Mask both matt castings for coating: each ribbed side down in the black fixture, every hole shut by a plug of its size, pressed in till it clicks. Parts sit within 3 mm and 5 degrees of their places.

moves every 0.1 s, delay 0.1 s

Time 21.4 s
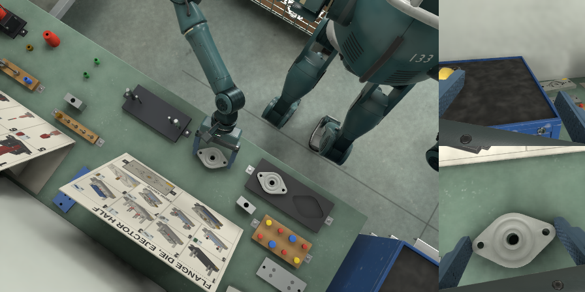C580 R494770287477578442407500537099e477707385 L647696230435506424428525564110e663762289

R511454494500501500500
R526458487500502500500e498486476
R542468478500503500500
R551483473500504500500
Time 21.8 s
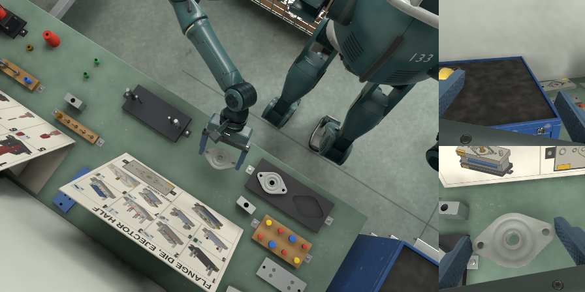C580 R502753283476578443408500539099e477701381 L647696230435506424428525564110e663762289

R554495472500505500500
R556500471500505500500e521508432
R556500472500504500500e528507435
R555500472499504500500e534506439
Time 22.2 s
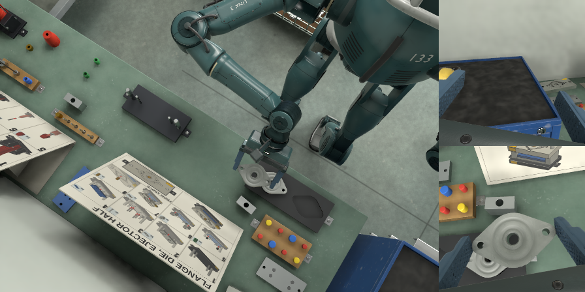C580 R526750271472578445411500545099e482704353 L647696230435506424428525564110e663762289

R556501472499504500500e540505442
R555503472500504500500
R553507473500504500500
R548518476499503500500
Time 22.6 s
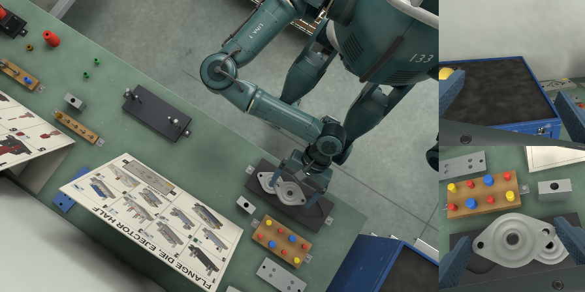C580 R546751260468578446414500551099e499706328 L647696230435506424428525564110e663762289

R538527481499502500500
R522528489
R508523496
R501514500500500500500
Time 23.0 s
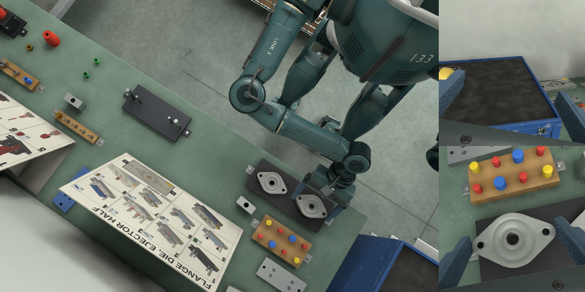C580 R563762252466578447416500554099e516712317 L647696230435506424428525564110e663762289

hold
hold
hold
R499504500502500502500
R499508500503499504500
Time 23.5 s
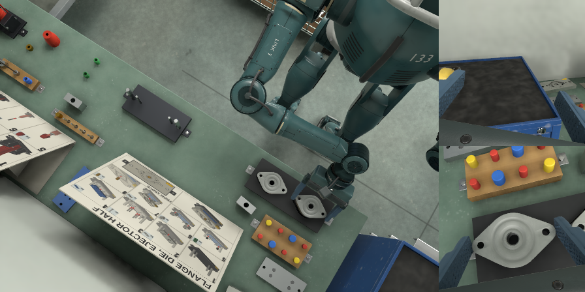C580 R563764252466578447416500554099e517714317 L647696230435506424428525564110e663762289

R499509501503499505500
R499508501502500504500
R500506500501500503500
R501504499501500501500
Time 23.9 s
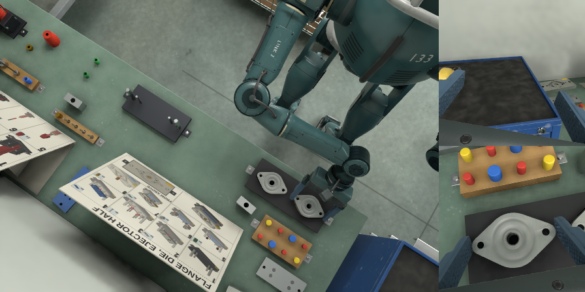C580 R563767252461578450416493554099e519715316 L647696230435506424428525564110e663762289

R503502499
R504501498
R503502498499500499500
R501502499498500497500
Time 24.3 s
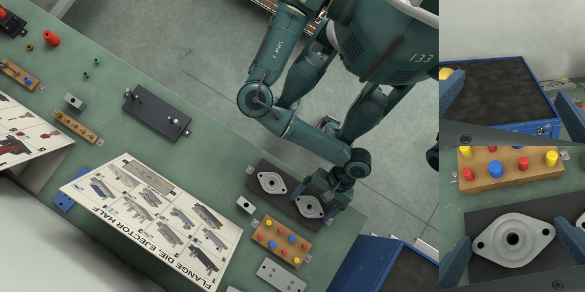C580 R564769252461578451416491554099e521715316 L647696230435506424428525564110e663762289

R501504499497499496500
R500504500497499496500
R500504500498500496500
R499504501499500497500
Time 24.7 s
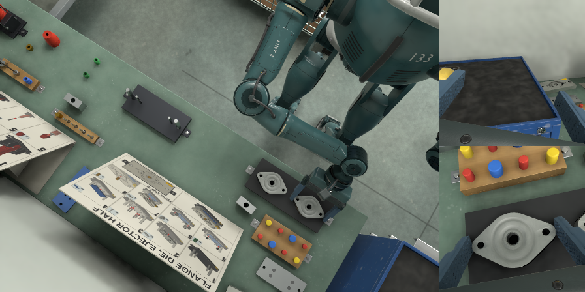C580 R564770252465578448416498553099e518717317 L647696230435506424428525564110e663762289

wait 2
R500503500
hold
R500504500501500500514
R500502501500500500506
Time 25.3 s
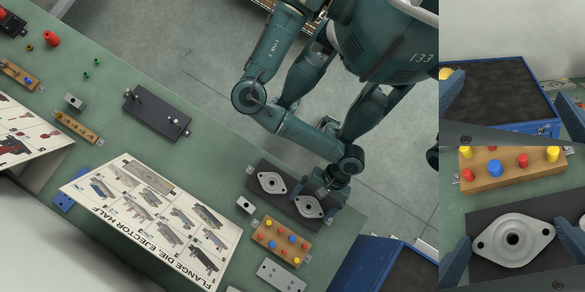C580 R564770252466578447416500554099e517717318 L647696230435506424428525564110e663762289

R500500501500500500508
hold
hold
hold
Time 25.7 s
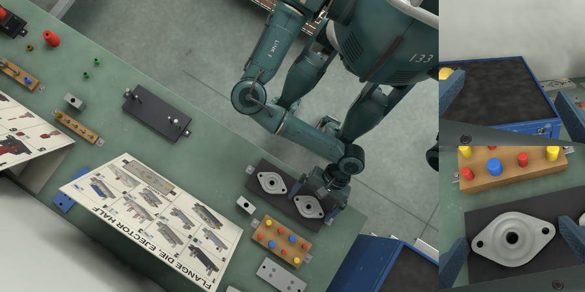C580 R564770252466578447416500553109e517717318 L647696230435506424428525564110e663762289

R500498500
R500490500
R500481498500499500460
R498475492500494500460
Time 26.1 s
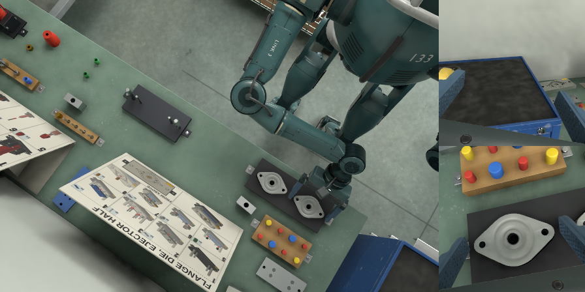C580 R564767252467578447415500553110e517716318 L647696230435506424428525564110e663762289

R497475484499488501460
R496484475498481501500
R496494470498477500500
R495499469498476500500e487490506
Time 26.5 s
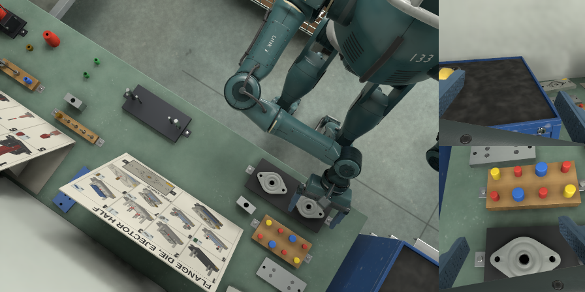C580 R562759244478577440406500534107e513710319 L647696230435506424428525564110e663762289

R495500469498475500460
R496501470497476500460
R496504474497479500460
R497508481498484500460
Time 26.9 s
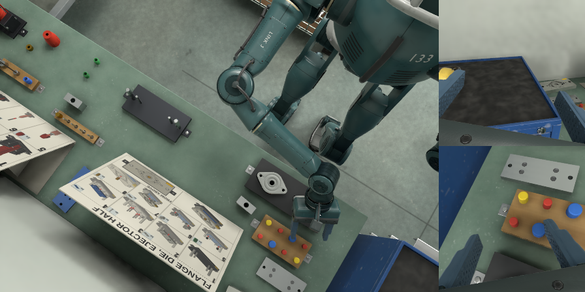C580 R561759232498575434400500503076e509707321 L647696230435506424428525564110e663763289

R498510488499490500460
R500508495500495500468
hold
hold
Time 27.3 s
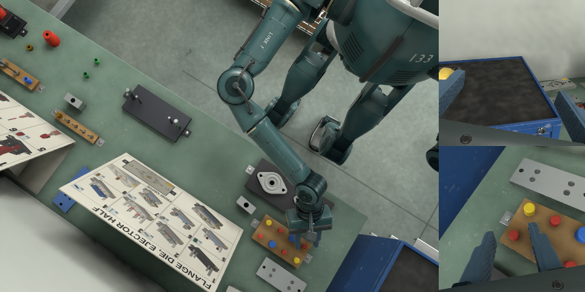C580 R560763226509574434401500486040e509708321 L647696230435506424428525564110e663763289

hold
R500506496
R501512493
R502514494
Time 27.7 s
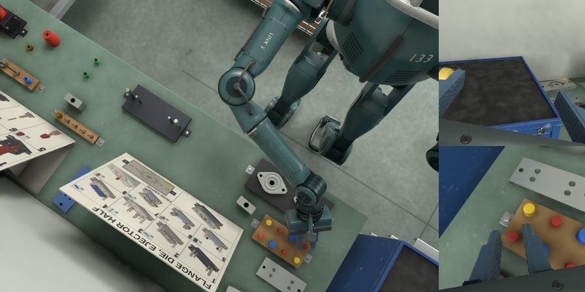C580 R560765225509574434401500486026e509709321 L647696230435506424428525564110e663763289

R501512497
R500509499
R500506499
hold
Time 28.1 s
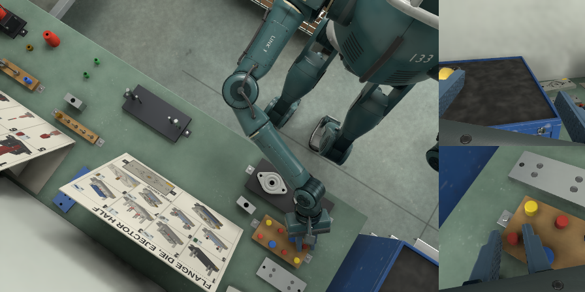C580 R561769224509574434401500486026e512712320 L647696230435506424428525564110e663763289

hold
R500500500499500500474
hold
hold
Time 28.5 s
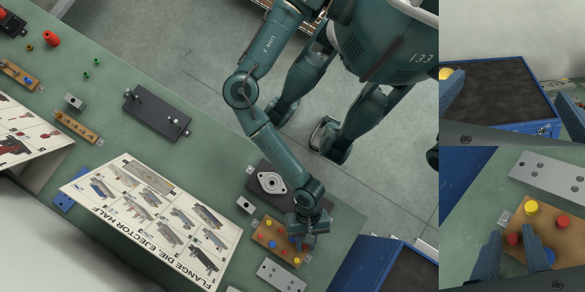C580 R561770224509574433401500486021e512712320 L647696230435506424428525564110e663763289

hold
hold
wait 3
R500492500
R500484501
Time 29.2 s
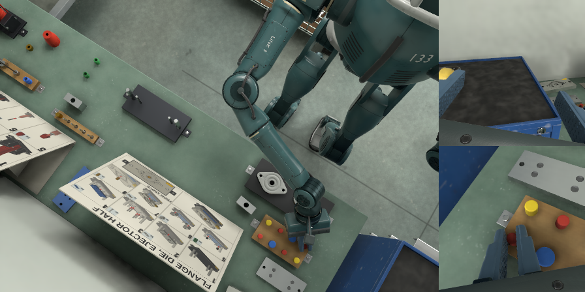C580 R561770224509574433401500486012e512712320 L647696230435506424428525564110e663763289

R502479505
R506479510501499500500e492487503
R513487522501497500500e489490506
R519497534500495500500e487497509
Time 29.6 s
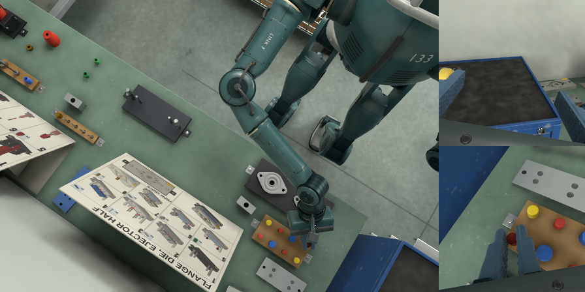C580 R562762226510574433401500486012e509708320 L647696230435506424428525564110e663762289

R521503539500495500500
R520503536501496500500
R516503528501496500500
R511502519
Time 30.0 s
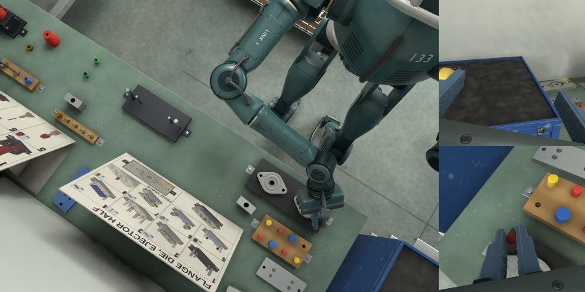C580 R570761241514574434402500479012e504708324 L647696230435506424428525564110e663762289

R505501509
hold
hold
R500500500
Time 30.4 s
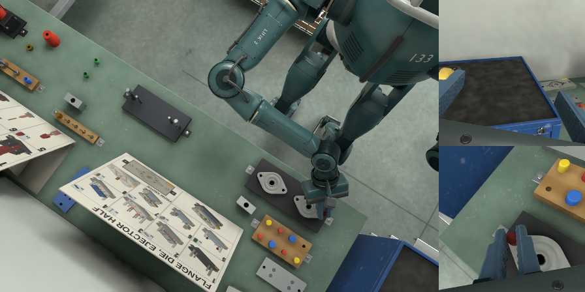C580 R573761246515574435403500477012e503710326 L647696230435506424428525564110e663762289

R500501500
R500505500
R500509500
R500510500
R500509500
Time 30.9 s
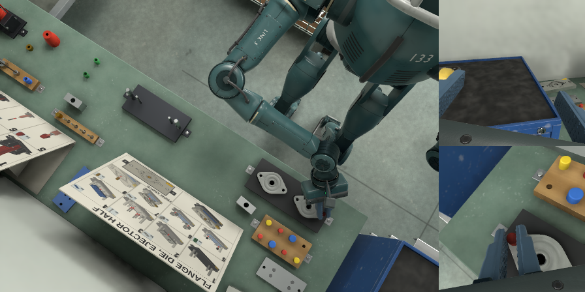C580 R573763246515574435403500477012e504711326 L647696230435506424428525564110e663762289

R500508500
R500508500
R500506499
R500506500e500500500
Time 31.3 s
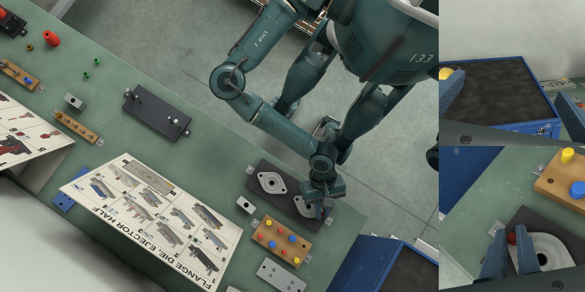C580 R573767246515574435403500477012e504713326 L647696230435506424428525564110e663762289

hold
R499506500
hold
hold
R500503500501500500514
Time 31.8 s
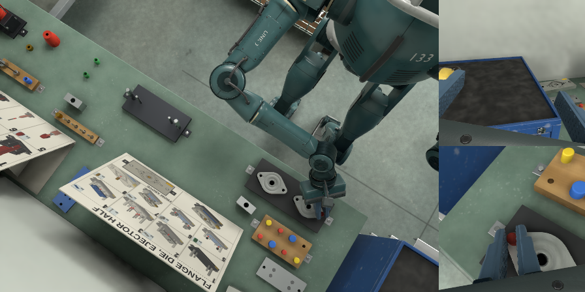C580 R573767246516573434403500477012e504713326 L647696230435506424428525564110e663762289

R500501501
R500500501
R500498500
hold
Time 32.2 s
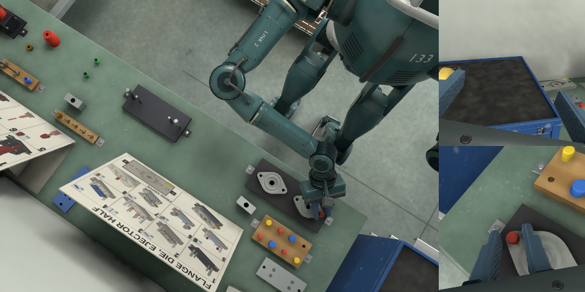C580 R573767247515574434403500477026e504713326 L647696230435506424428525564110e663763289

R500498500
R500491500
R497485498500500500506
R484486488500503500500
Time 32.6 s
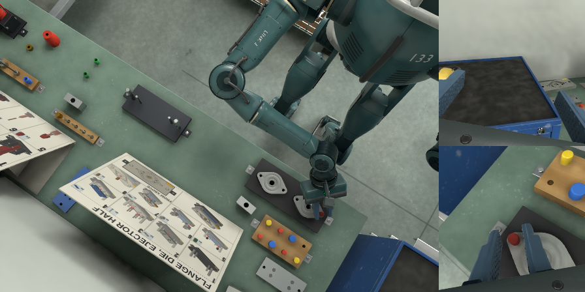C580 R573765247516574435403500477026e504712326 L647696230435506424428525564110e663762289

R469491478501506500500
R461498472501508500500e497490500
R460502472501508500500
R469502479500506500500
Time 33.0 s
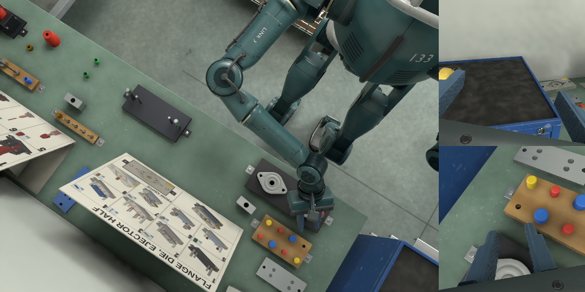C580 R559762237509575434401500486032e502708326 L647696230435506424428525564110e663762289

R479502486500504500500
R489501493
R498500498500501500500
hold
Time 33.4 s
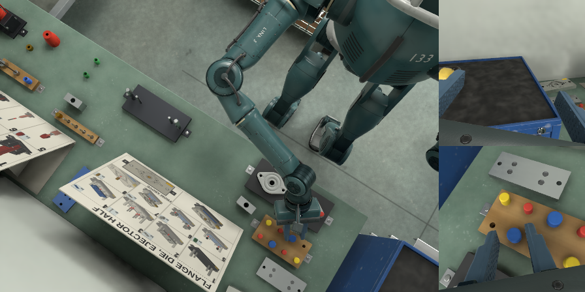C580 R552763232506575434400500491032e502707326 L647696230435506424428525564110e663762289

hold
R500506496
R500512493
R501514494
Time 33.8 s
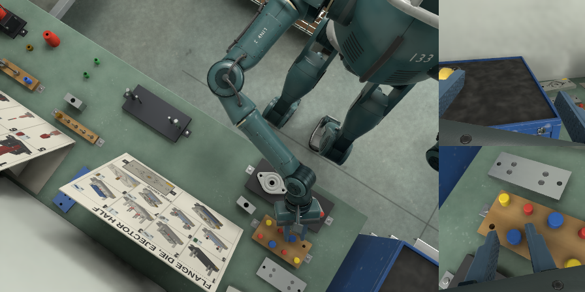C580 R552764230506575434400500491032e503708325 L647696230435506424428525564110e663762289

R500512496
R500510498
R500506500
hold
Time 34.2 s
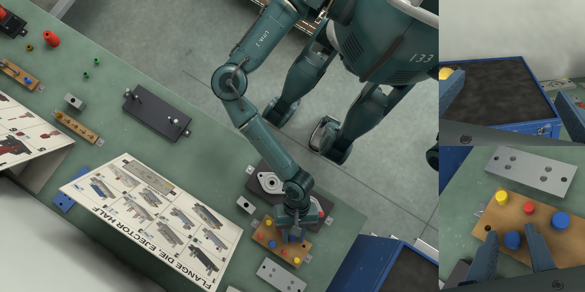C580 R552769229506575434400500491032e505711324 L647696230435506424428525564110e663762289

R500501500
hold
R500500500500500500468
hold
hold
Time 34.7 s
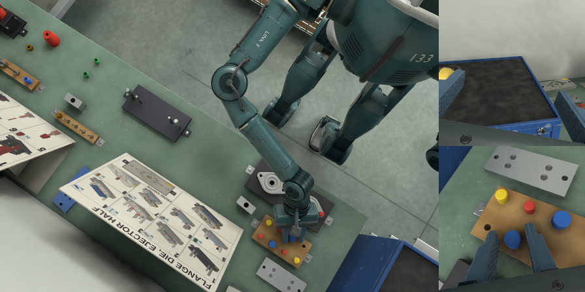C580 R552770229506575434400500491028e505711324 L647696230435506424428525564110e663762289

hold
hold
hold
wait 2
R500493500
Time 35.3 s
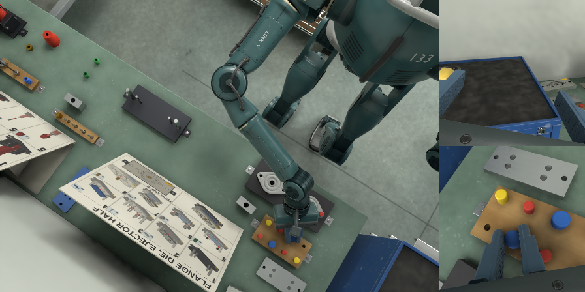C580 R552770229506575434400500491018e505711324 L647696230435506424428525564110e663762289

R501485501
R503479504
R506478509500499500500
R512487522500497500500e489492508
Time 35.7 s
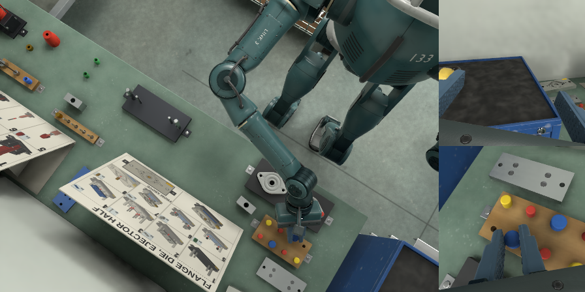C580 R553763230506575434400500491018e504709325 L647696230435506424428525564110e663762289

R519497534500496500500e488498511
R522502539500495500500e489501511
R521503537500495500500
R516503528
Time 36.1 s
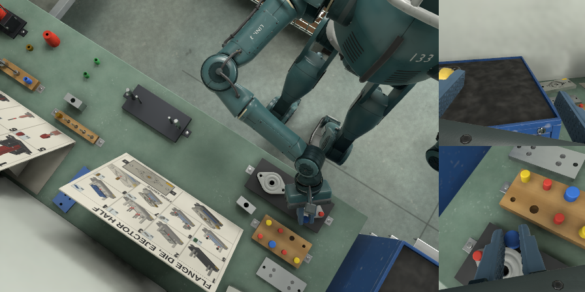C580 R561761245510575434401500485018e499707329 L647696230435506424428525564110e663762289

R511503519501498500500
R506501509
hold
hold
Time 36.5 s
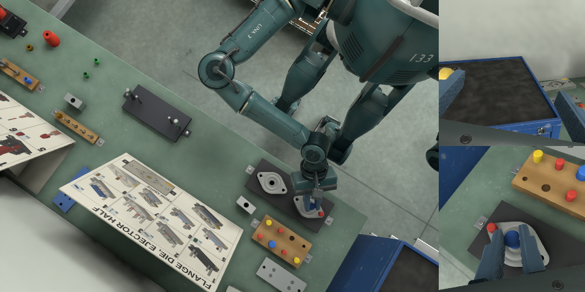C580 R565761252512575435402500482018e498709331 L647696230435506424428525564110e663762289

R500500500
R500501500
R499505500
R499509500
R500510500
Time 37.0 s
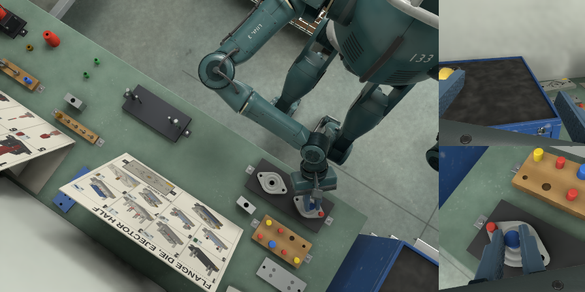C580 R564763251512575435402500482018e498709331 L647696230435506424428525564110e663762289

R500509500
R500508500
R500508500
R500507500
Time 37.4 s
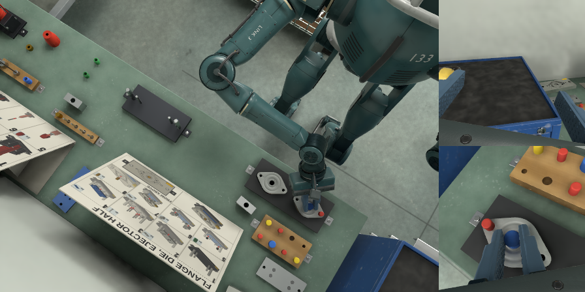C580 R564767252512575435402500482018e498712331 L647696230435506424428525564110e663762289

R500506500
R500506500
hold
hold
R500503500501500500515
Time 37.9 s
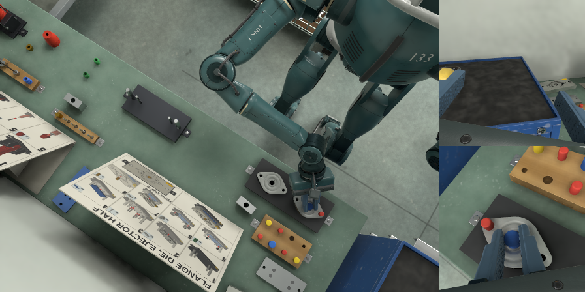C580 R565767251512574434402500482018e498713332 L647696230435506424428525564110e663762289

R500501500501500500514
hold
R500498500
hold
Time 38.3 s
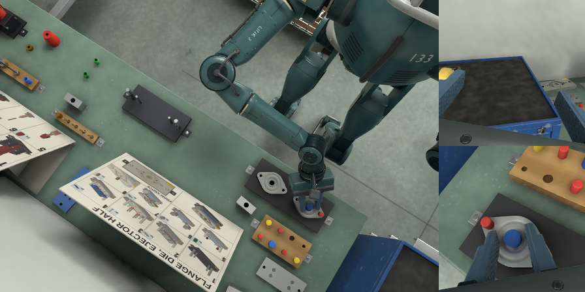C580 R565767252512575435402500482032e498713332 L647696230435506424428525564110e663763289

R500498500
R499492500e498492499
R498485498500500500493e498488498
R491486486500502500500e500488496
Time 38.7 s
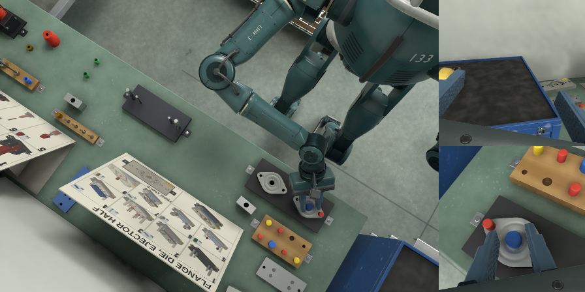C580 R564766252512575435402500482032e498711331 L647696230435506424428525564110e663763289

R482490472500503500500
R475496461500505500500
R471500456499506500500
R472502457499505500500
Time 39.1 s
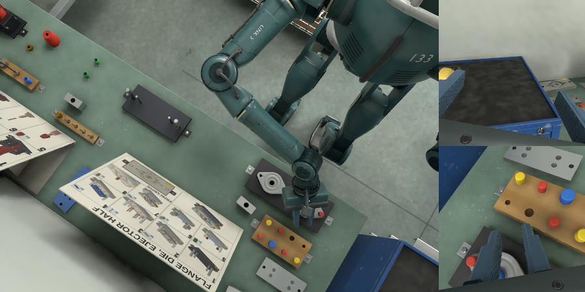C580 R556762238508575434401500488025e499707329 L647696230435506424428525564110e663762289

R475502462499505500500e513498488
R481502472499504500500e512496488
R487501481500503500500e509498492
R494500491
